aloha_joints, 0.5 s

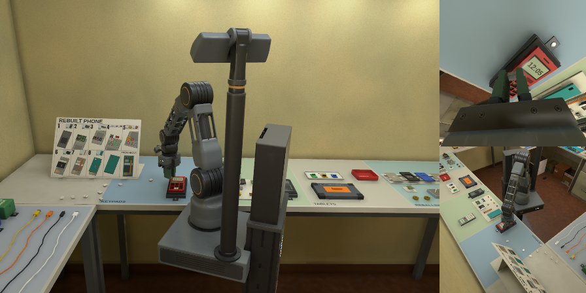R joints 42 13 126 0 40 -22, 326 -235 72, 1 0 -100, -33 -94 0, 16. Torso joints 481. Base. Camera -260 1043 735, 25 -90 -35, -96 -28 4
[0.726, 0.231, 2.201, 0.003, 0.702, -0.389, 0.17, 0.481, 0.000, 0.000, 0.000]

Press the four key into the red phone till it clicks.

[0.718, 0.162, 2.333, 0.005, 0.642, 0.483, 0.00, 0.481, 0.000, 0.000, 0.000]
